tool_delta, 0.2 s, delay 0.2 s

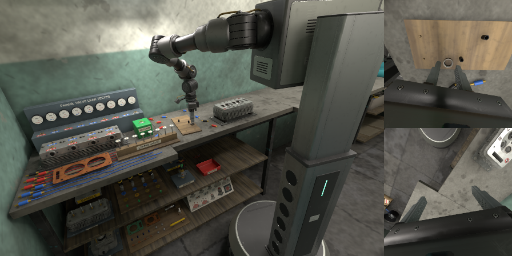R 574 238 1226, 0 100 0, -97 0 25, 110. L -30 493 1092, 0 100 -1, -15 1 99, 35. Base. Camera 1341, -3 45 89, 100 6 0

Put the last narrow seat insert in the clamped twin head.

R500500500 L501501520499500499500 B500500500
